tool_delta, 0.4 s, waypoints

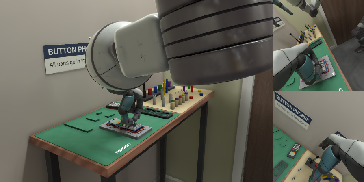R 79 88 1081, 0 100 0, -87 0 49, 119, tips 21 -14 152, 30 130 154, 6 130 155. L -19 310 750, 0 100 0, -48 0 -88, 0, tips 24 -44 134, 27 -71 136, 9 -55 79. Camera 1146, 0 25 97, 100 1 0

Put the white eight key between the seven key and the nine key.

R500500500 L504497506500500500500t501495497i501505498m500500500
